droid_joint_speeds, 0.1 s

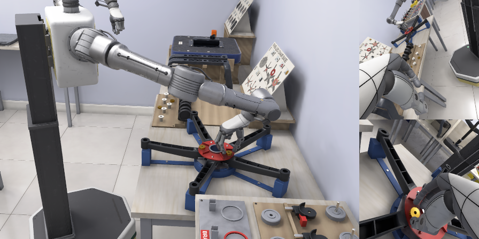R joints 57 64 -74 49 -75 106 9, 544 -506 883, 1 2 -100, -96 27 0, 26, tips 15 30 134, 26 72 135, 6 72 135, -11 44 71. L joints 81 119 -91 103 145 -77 -90, 366 579 1092, 0 0 -100, -17 99 0, 4, tips 17 -36 122, 19 -66 124, 7 -47 80, -11 -43 71. Torso joints 759. Base. Camera -117 -1516 1620, 36 81 -46, 92 -38 4

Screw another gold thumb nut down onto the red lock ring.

[0.27, 0.09, -0.32, 0.78, -0.87, -0.11, -1.27, 0.74, 0.000, 0.000, 0.000, 0.000, 0.000, 0.000, 0.000, 0.000, 0.000, 0.000, 0.000, 0.000, 0.00, 0.00, 0.00, 0.00, 0.00, 0.00, 0.00, 0.96, 0.000, 0.000, 0.000, 0.000, 0.000, 0.000, 0.000, 0.000, 0.000, 0.000, 0.000, 0.000, 0.000, 0.000, 0.000, 0.00]
